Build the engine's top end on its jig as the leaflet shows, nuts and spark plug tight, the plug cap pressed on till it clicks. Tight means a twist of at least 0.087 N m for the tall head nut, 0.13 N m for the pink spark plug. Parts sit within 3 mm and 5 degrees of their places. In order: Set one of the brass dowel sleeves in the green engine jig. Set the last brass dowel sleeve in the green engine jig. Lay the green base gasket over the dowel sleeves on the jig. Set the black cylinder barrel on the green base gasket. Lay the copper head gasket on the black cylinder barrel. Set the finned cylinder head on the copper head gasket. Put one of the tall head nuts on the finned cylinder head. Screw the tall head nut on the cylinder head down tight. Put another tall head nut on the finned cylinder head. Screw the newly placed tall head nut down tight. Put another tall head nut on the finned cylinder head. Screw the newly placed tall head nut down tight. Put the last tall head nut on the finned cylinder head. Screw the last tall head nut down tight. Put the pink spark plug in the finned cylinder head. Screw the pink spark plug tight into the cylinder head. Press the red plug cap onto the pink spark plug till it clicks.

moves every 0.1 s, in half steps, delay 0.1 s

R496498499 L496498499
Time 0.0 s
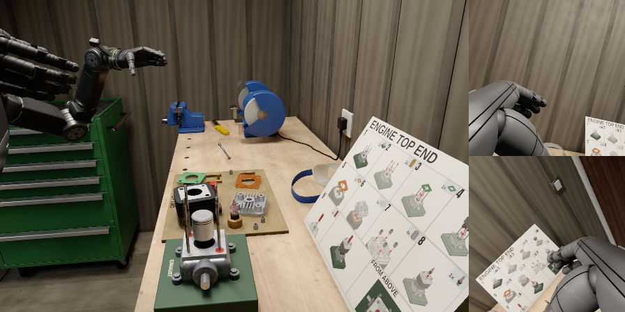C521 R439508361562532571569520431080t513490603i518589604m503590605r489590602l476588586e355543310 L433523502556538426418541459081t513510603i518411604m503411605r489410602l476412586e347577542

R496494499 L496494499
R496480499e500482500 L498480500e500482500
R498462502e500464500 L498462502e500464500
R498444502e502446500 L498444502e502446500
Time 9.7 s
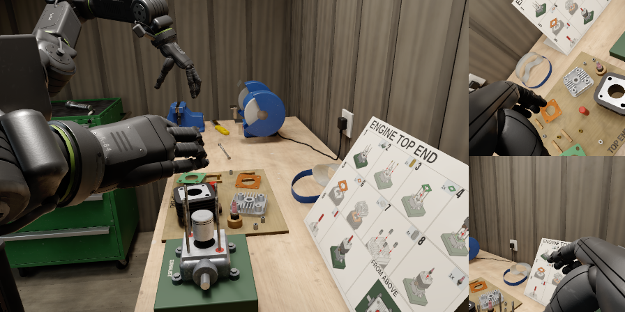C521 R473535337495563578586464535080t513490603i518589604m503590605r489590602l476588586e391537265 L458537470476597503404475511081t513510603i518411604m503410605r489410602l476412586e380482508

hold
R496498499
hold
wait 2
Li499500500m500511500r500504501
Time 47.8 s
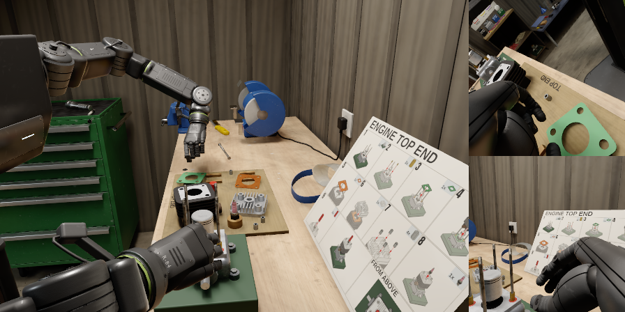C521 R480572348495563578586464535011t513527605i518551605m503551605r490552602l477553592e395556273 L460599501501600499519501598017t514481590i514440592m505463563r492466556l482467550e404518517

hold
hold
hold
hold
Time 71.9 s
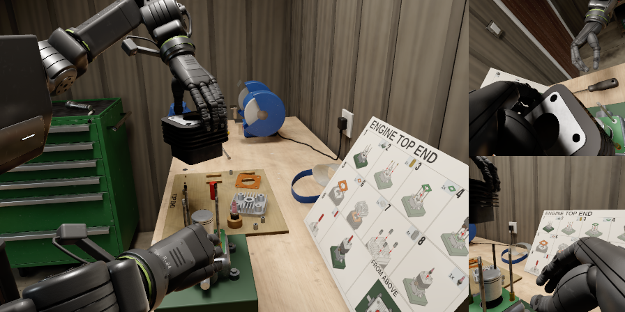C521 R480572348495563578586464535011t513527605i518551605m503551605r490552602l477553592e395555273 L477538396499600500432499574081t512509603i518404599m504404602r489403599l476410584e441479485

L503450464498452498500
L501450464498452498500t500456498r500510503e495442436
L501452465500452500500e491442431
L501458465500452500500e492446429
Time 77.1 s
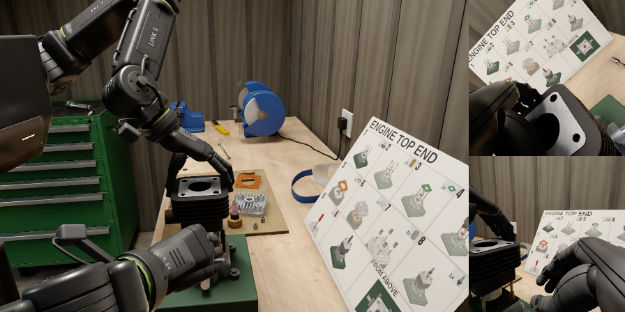C521 R480572347495562578586464535011t513527605i518551605m503551605r490552602l477553592e395555273 L479568383500600500400500491081t513509603i518404599m504404602r489404599l476410584e457478441

L497506504
L497506504
L498508502
L498508502
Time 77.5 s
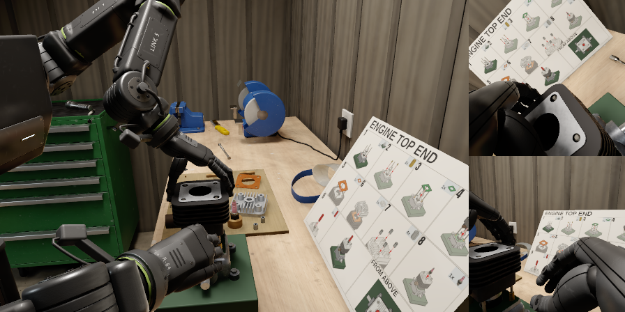C521 R480572347495562578586464535011t513527605i518551605m503551605r490552602l477553592e395555273 L479570383500600500400500491081t513509603i518404599m504404602r489404599l476410584e458480441

L497508504
L497508504e510518502
L497508504
L497508504
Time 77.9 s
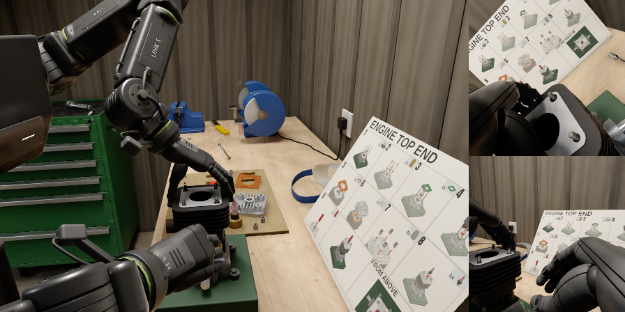C521 R480572347495562578586464535011t513527605i518551605m503551605r490552602l477553592e395555273 L479573383500600500400500491081t513509603i518404599m504404602r489404599l476410584e459482441

L497508504
L498506502e510520502
L496506501t498459499m501520503r501512504
L497506504
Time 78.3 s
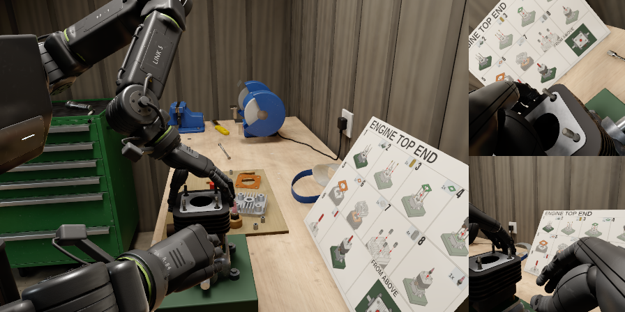C521 R480572347495562578586464535011t513527605i518551605m503551605r490552602l477553592e395555273 L479575383500600500400500491081t513509603i518404599m504404602r489404599l476410584e461485441

L497508504
L497508504
L496508501
L496508501
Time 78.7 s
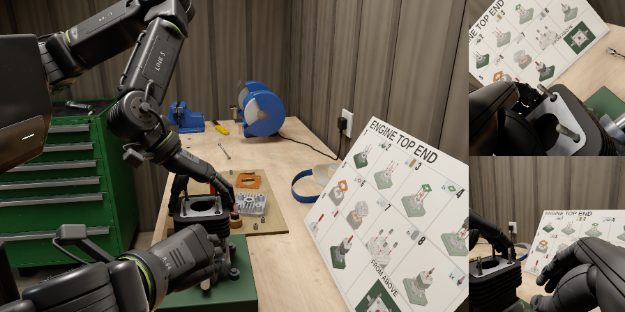C521 R480572347495562578586464535011t513527605i518551605m503551605r490552602l477553592e395555273 L479578383500600500400500491081t513509603i518404599m504404603r490404599l476410584e462487440

L496506501
L497504504
hold
L498492502
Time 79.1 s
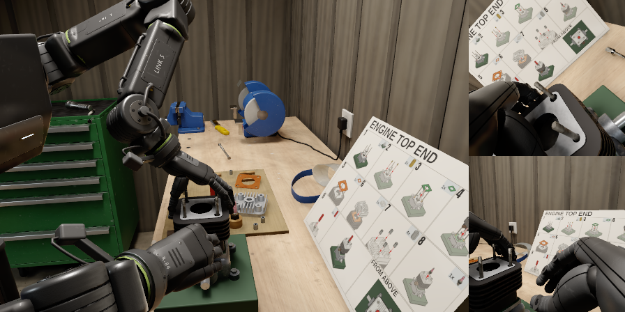C521 R480572347495563578586464535011t513527605i518551605m503551605r490552602l477553592e395555273 L479578383500600500400500491081t513509603i518404599m504404603r490404599l476410584e462488440

hold
hold
L497494504
hold
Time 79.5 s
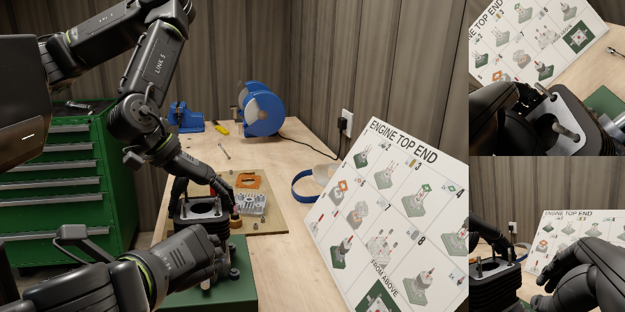C521 R480572347495562578586464535011t513527605i518551605m503551605r490552602l477553592e395555273 L479578383500600500400500491081t513509603i518404599m504404603r490404599l476410584e462488440

hold
L497500504t499479503i500511504m500510502r500506502
Lt500501500i500500501m500500501r500500501
Li500499499m500499499r500499499l500499499
Lt500500501i500499499m500499499r500499499l500498499
Lt500500501i500499498m500498498r500498498l500497498
Lt500501500i500498498m500498498r500497498l500497498
Lt500506497i500490493m500492494r500492494l501495496
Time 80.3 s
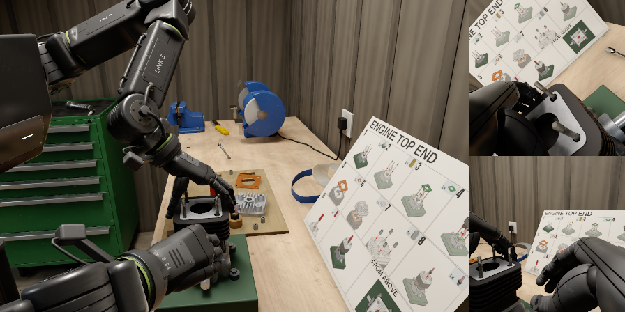C521 R480572347495562578586464535011t513527605i518551605m503551605r490552602l477553592e395555273 L479578383500600500400500491081t513514602i518401597m504401601r490401597l476408583e462488440

Lt499515490i500489492m500489491r500490492l499491492
Lt501513491i499492494m500493494r500493495l499493494
Lt499506495m499499499r500499499l499496496
Lt500500499m499503502r500503502l500498498
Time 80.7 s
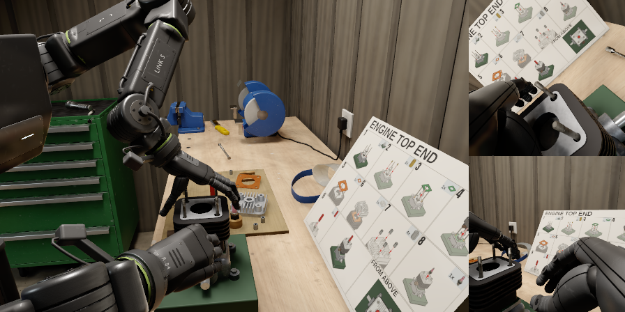C521 R480572347495562578586464535011t513527605i518551605m503551605r490552602l477553592e395555273 L479578383500600500400500491081t513527594i518391590m504392593r490392590l475400576e462488440

Li500500501
Li500502502
Li500503503m500501501
Li500504504
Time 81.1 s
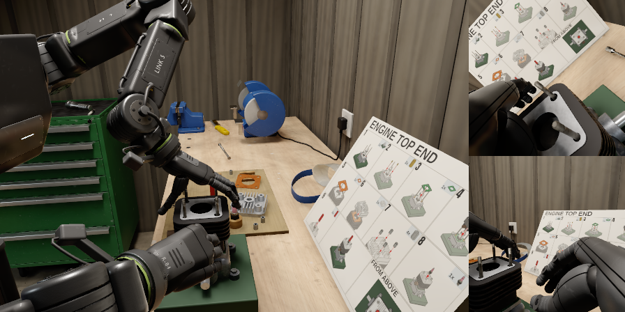C521 R480572347495562578586464535011t513527605i518551605m503551605r490552602l477553592e395555273 L479578383500600500400500491081t513526594i517391591m503395595r490395592l476399575e462488440

Li500504503
L498484502
L498460502
L498434502
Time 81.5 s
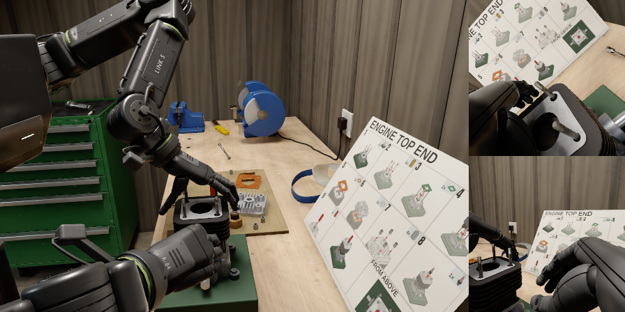C521 R480572347495562578586464535011t513527605i518551605m503551605r490552602l477553592e395555273 L479577383500600500400500491081t513526594i517396594m503395596r490395592l476399575e462487441

L498422502e477452524
L497426504e475456522
L498440502
L498458502
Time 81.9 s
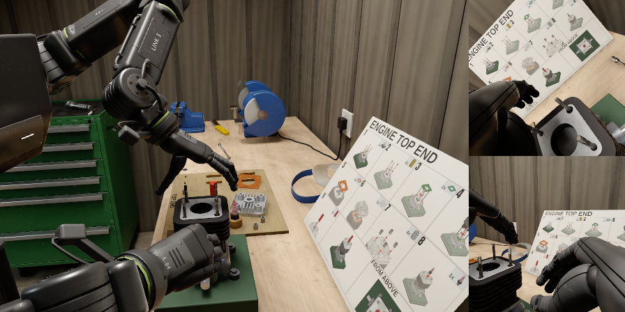C521 R480572347495562578586464535011t513527605i518551605m503551605r490552602l477553592e395555273 L479565383500600500400500491081t513526594i517396594m503395596r490395592l476399575e458479445

L500476502
hold
hold
hold
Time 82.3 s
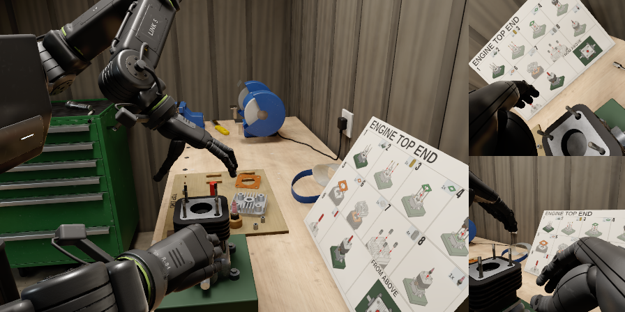C521 R480572347495562578586464535011t513527605i518551605m503551605r490552602l477553592e395555273 L479562383500600500400500491081t513526594i517396594m503395596r490395592l476399575e457478446

hold
Lt500498502i500502502m500506502r500501501
Lt500494505i498507506m500532503r499520506l500505505
Lt500490507i496512508m501557487r500554497l502532514
Lt502488507i496513507m502555470r502564475l506560501
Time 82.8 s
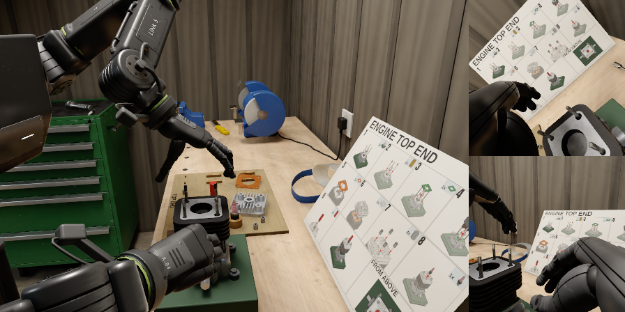C521 R480572347495562578586464535011t513527605i518551605m503551605r490552602l477553592e395555273 L479562383500600500400500491081t513521599i515402600m503431597r489421598l476410584e457478446

Lt500490505m502533467r502545460l506559472
Lr502518470l503533464
Lm500503492r501503487
Lm500501496l501500491
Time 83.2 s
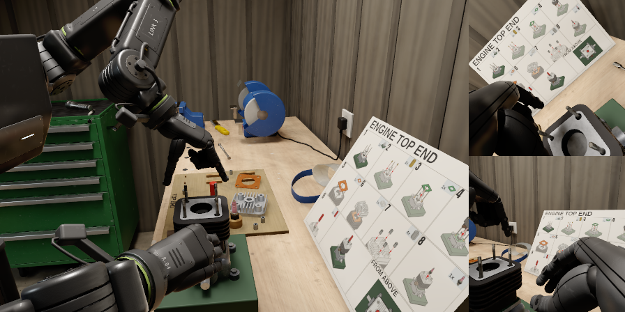C521 R480572347495562578586464535011t513527605i518551605m503551605r490552602l477553592e395555273 L479562383500600500400500491061t513511603i513411604m505463564r491466559l481468554e457478446

L499498506t500497501i500503501m500500498r500500496l501500496
L502492529500502500500t500492501i500508501
L507488556502504500500t500490498i500511497
L512502590504506501500t499489492i499511491e487500585
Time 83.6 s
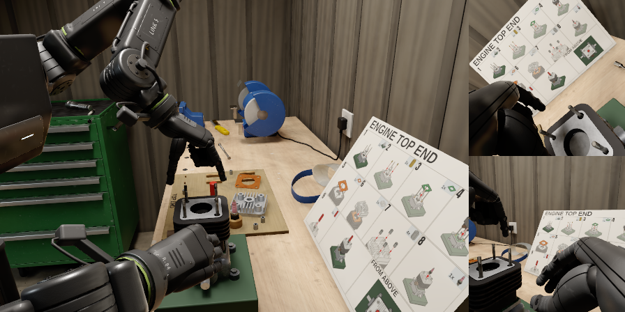C521 R480572347495562578586464535011t513527605i518551605m503551605r490552602l477553592e395555273 L480561386500600500400500491049t513503604i513420604m505463562r492466556l482468550e456477450

L516522611504508501500t499489487i500511487e487512597
L518540622504508501500t500489489i501510490e487528607
L518548624504508501500t501488493i501510495e486554622
L518552624506508501500t501490497i501510499e480578633
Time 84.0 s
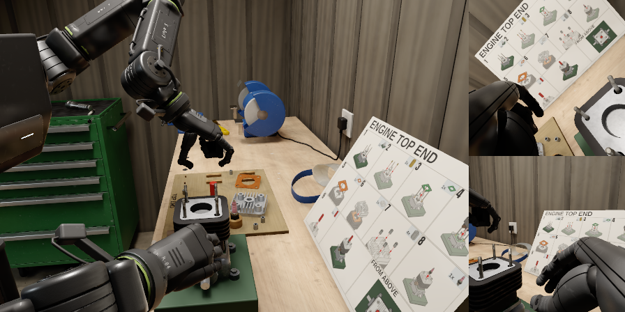C521 R480572347495563578586464535011t513527605i518551605m503551605r490552602l477553592e395555273 L483566405499600502400499496027t513488591i513434591m505463562r492466556l482468550e454481468

L518552626506508501500t500494499i500505500e467600642
L518552626506508501500t500498500i500504500e451612643
L518552626506508501500e434616638
L518552626506508499500e421614619
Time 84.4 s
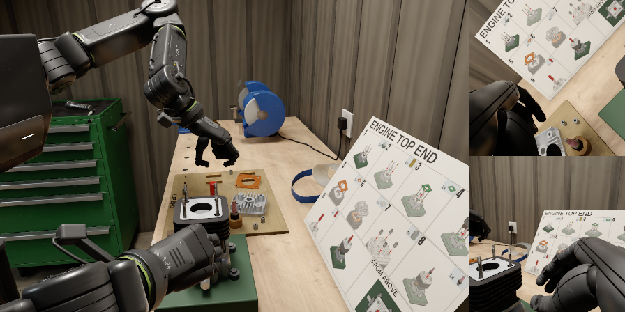C521 R480572348495563578586464535011t513527605i518551605m503551605r490552602l477553592e395555273 L486574426498600505400498501018t514482591i514441591m505463562r492466556l482468550e446498491

L518552626506508499500t500497500e410604602
L518552624504508499500t500497499i501504499m500500499r500500499l500499499e403592589
L518550624504508499500t500499500i500500501m500501500r500500499l500499500e404574571
L518550626504508499500t500498499i500502499m500500499e411554556
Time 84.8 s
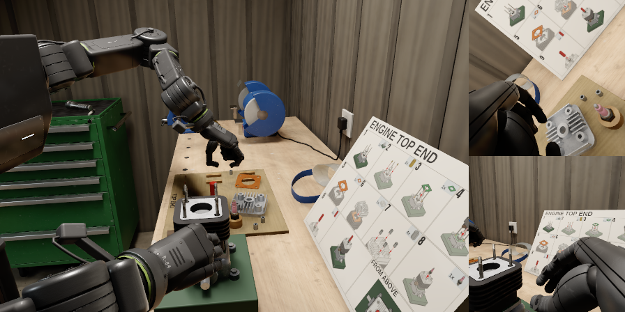C521 R480572348495563578586464535011t513527605i518551605m503551605r490552602l477553592e395555273 L489583446498600508400498506014t514480590i515443591m505464562r492466555l482467550e430515507

L518550626506508499500t501500500i499498500m500500501r500500501e421536539
L518550624506508499500
L518550624506508499500t500501501
L518550624506508499500
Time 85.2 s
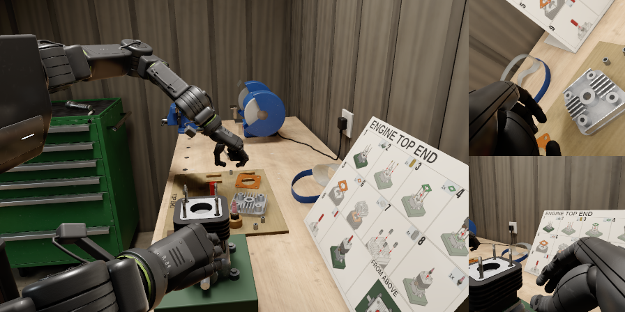C521 R480572348495563578586464535011t513527605i518551605m503551605r490552602l477553592e395555273 L493592467499599511401498511015t514480590i514442591m505464563r492466556l482467550e418520513

L517548620504508499500
L514540601504508499500
L511530578
L507516546
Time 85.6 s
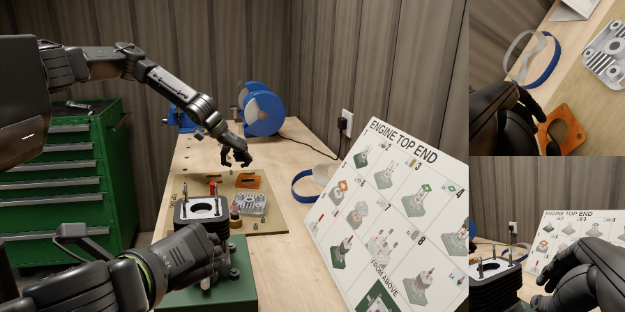C521 R480572348495563578586464535011t513527605i518551605m503551605r490552602l477553592e395555273 L495599485499599513401497516015t514480591i514441591m505464563r492466556l482467550e413522515

hold
hold
hold
hold
hold
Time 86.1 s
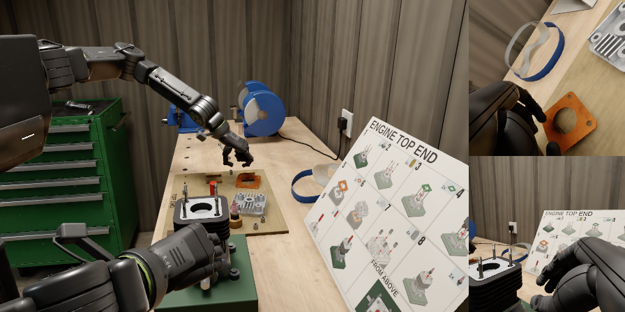C521 R480572348495563578586464535011t513527605i518551605m503551605r490552602l477553592e395555273 L496600488500599514401497516015t514480591i514441591m505464563r492466556l482467550e413522515

hold
L497498495
hold
hold
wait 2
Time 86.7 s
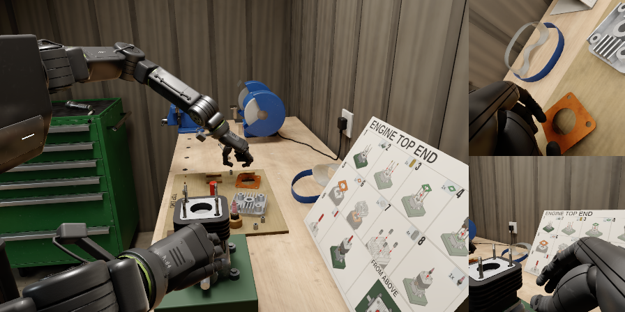C521 R480572348495563578586464535011t513527605i518551605m503551605r490552602l477553592e395555273 L496600488500599514401497516015t514480591i514441591m505464563r492466556l482467550e413522515

L500520500502500500500
L500542500
L500554500502500502500
L500550502
L498538502
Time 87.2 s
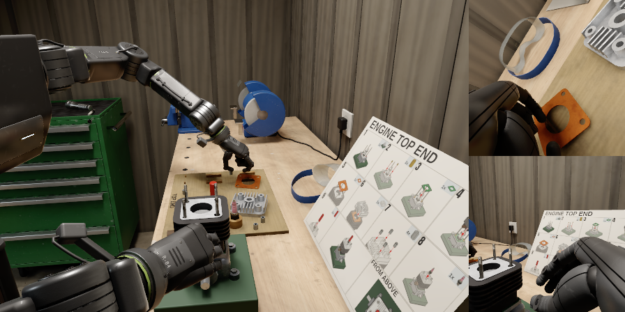C521 R480572348495563578586464535011t513527605i518551605m503551605r490552602l477553592e395555273 L496607488499599514401496516015t514480591i514441591m505464563r492466556l482467550e417522513

L498526502
hold
hold
L498500500
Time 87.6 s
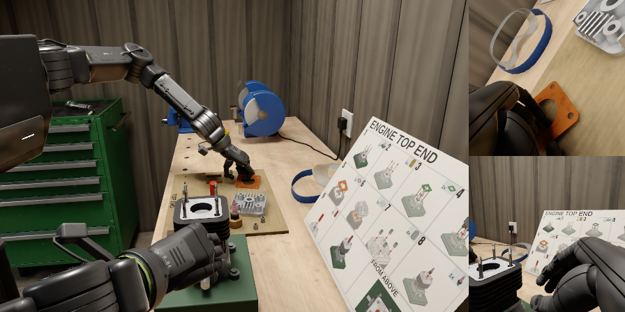C521 R480572348495563578586464535011t513527605i518551605m503551605r490552602l477553592e395555273 L496611488498599514401496516015t514480591i514441591m505464563r492466556l482467550e419523513

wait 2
L498500500
L498502500
L498504500
L498506500
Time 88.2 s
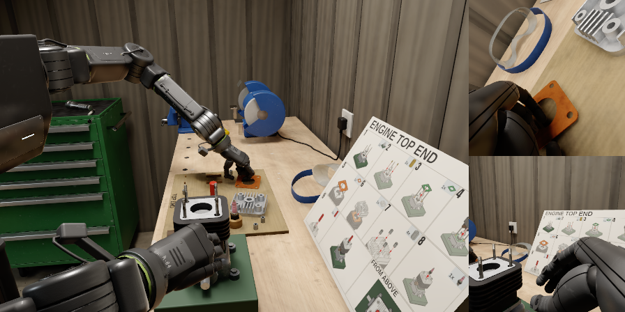C521 R480572348495563578586464535011t513527605i518551605m503551605r490552602l477553592e395555273 L496612488498599514401496516015t514480591i514441591m505464563r492466556l482467550e420523513

hold
L498502498
hold
hold
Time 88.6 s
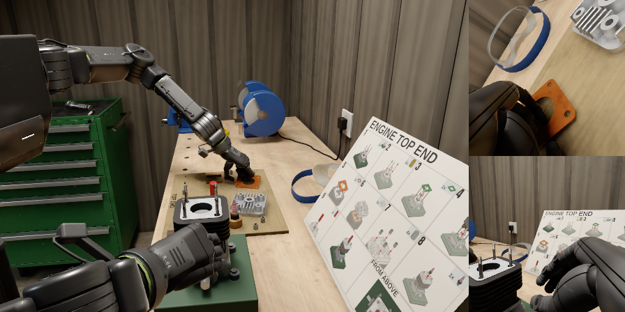C521 R480572348495563578586464535011t513527605i518551605m503551605r490552602l477553592e395555273 L496613488499599514401496516015t514480591i514441591m505464563r492466556l482467550e420523512

hold
Lt500497500i500502500
Lt501495500i501505501
hold
Li500505500
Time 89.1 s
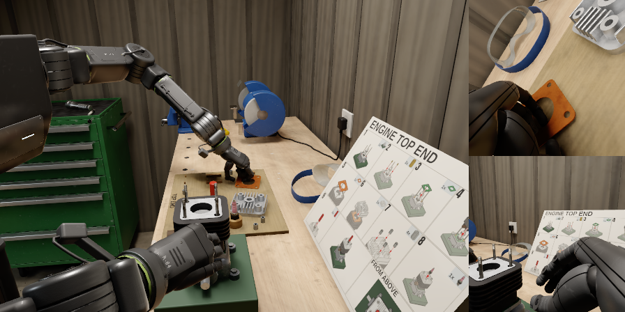C521 R480572348495563578586464535011t513527605i518551605m503551605r490552602l477553592e395555273 L496613488499599514401496516009t515476591i515445592m505464563r492466556l482467550e420523512

Lt500498500i500506500
Li501506500
Lt500498500i501504500
Lt500500499i500502498m500500499r500500499
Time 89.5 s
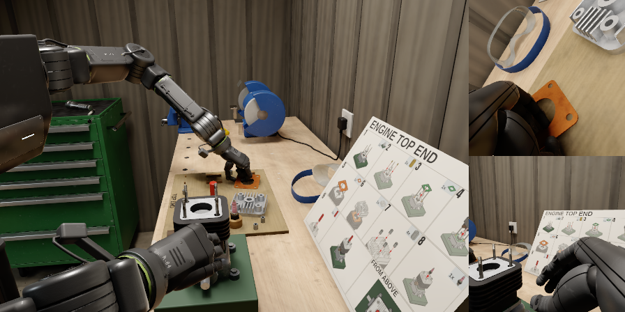C521 R480572348495563578586464535011t513527605i518551605m503551605r490552602l477553592e395555273 L496613488499599514401496516005t515475591i515450593m505464563r492466556l482467550e420523512

Lt500497498i500504497m500500497r500500497l500500498
hold
Lt501495498m500500497r500500497l501500498
Li501504499m500500497l501500498
Lr500500498
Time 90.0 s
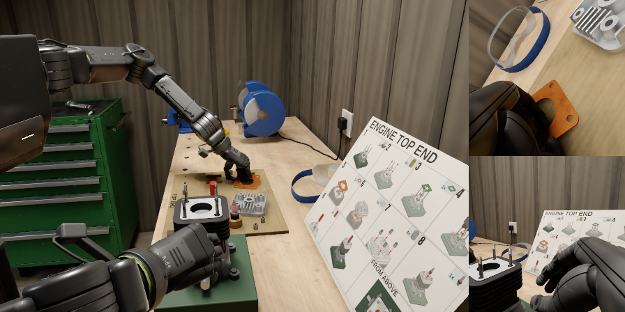C521 R480572348495563578586464535011t513527605i518551605m503551605r490552602l477553592e395555273 L496613488498599514401496516005t515475590i515451591m505464559r492466553l482467548e420523512

Lm500500497r500500498l500500498
hold
hold
L496492499m500499498r500499498l500499498
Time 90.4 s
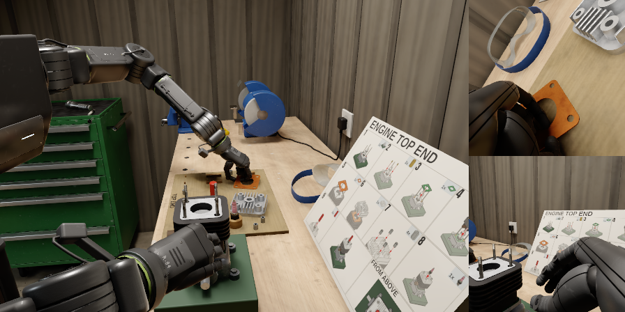C521 R480572348495563578586464535011t513527605i518551605m503551605r490552602l477553592e395555273 L496613488499599514401496516005t515475591i516451592m505463556r492467550l482467546e420523512

L496484499
L498474500
L497466495
L493458476
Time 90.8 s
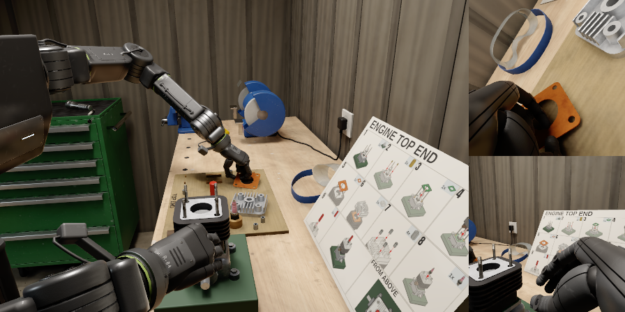C521 R480572348495563578586464535011t513527605i518551605m503551605r490552602l477553592e395555273 L496609488499599514401496516005t515474590i516451592m505462554r492466549l482466544e418523513

L486450450500498500500r500499499
L481446423498496500500
L478446408496494499500
L477448400496494499500
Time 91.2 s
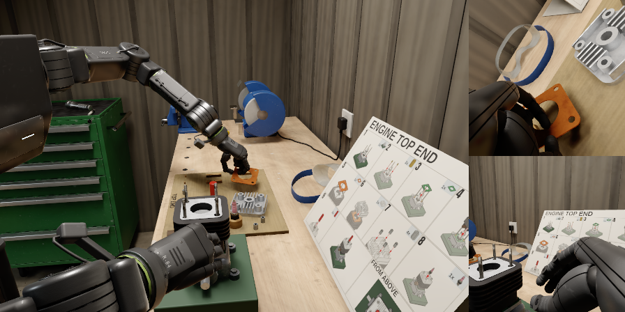C521 R480572348495563578586464535011t513527605i518551605m503551605r490552602l477553592e395555273 L494601478499599514401497514005t515474590i516451593m505462554r492465548l482466544e417522514

L476448397496494499500
L476448397496494499500
L475448399496494499500
L475450399494494499500
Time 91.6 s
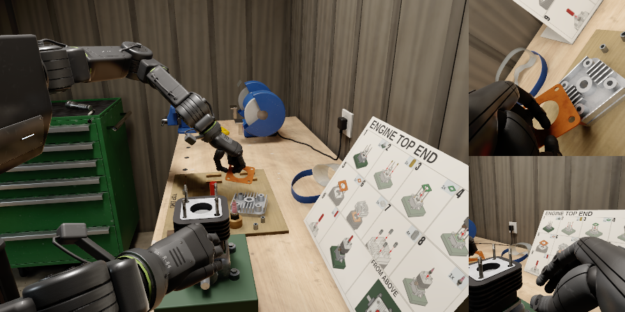C521 R480572348495563578586464535011t513527605i518551605m503551605r490552602l477553592e395555273 L490593461499599512401498510005t515474590i516451593m505462554r492465548l482466544e421521512

L475450399494494499500t501495499i500506497
L476450397496494501500
L476448397496494501500e573482460
L476448397496494499500e575476452
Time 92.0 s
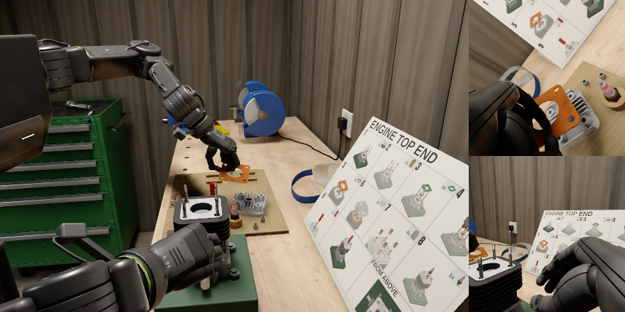C521 R480572348495563578586464535011t513527605i518551605m503551605r490552602l477553592e395555273 L487584444499600509400498507004t515473591i515451592m505462554r492465548l482466544e431519507

L473448399496494499500
L473450399496494499500t500498499i501503499e578468438
L475452401496496499500t499500501i500500502m500501508r500501508l500502506e578452428
L482464429t499498502i500501502e557454442
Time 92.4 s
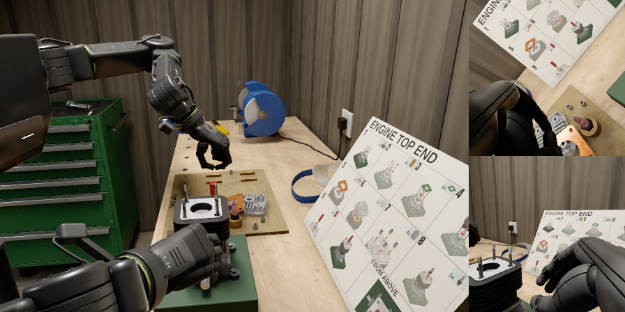C521 R480573348495563578587464535011t513527605i518551605m503551605r490552602l477553592e395556273 L483576427499600506400499503000t515469589i516457590m505463556r492465550l482466545e444514497

L489478461498498500500t499497501e531468466
Lt500496501
Lt500497500
Lt500498498i500504498r500500499
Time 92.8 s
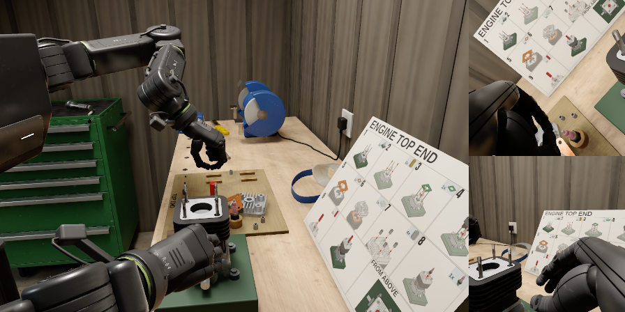C521 R480572347495563578586464535011t513527605i518551605m503551605r490552602l477553592e395555273 L482574422499600506400499502000t515466591i516456592m505464562r492466556l482468550e448510493

Lt500498498m500500498r500500497l501499498
Li501504498m500500497
L498502502502504500500i500502498m500500498
L500508510504518499500t500502500i500497500m500501500r500500501
